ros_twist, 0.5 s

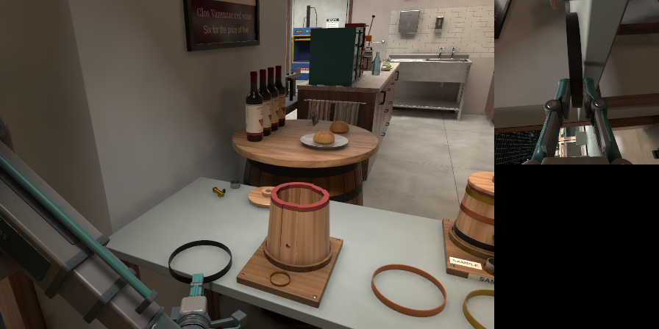R 298 -321 10, 86 50 -7, -6 -4 -100, 16. Base. Camera -225 -718 557, 84 42 -36, 44 -90 -2

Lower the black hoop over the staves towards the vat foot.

twist: {linear: {x: 0.024, y: -0.042, z: 0.208}, angular: {x: 0.00, y: 0.00, z: 0.00}}
gripper: {position: 0.000}
cmd_vel: {linear: {x: 0.000, y: 0.000}, angular: {z: 0.000}}
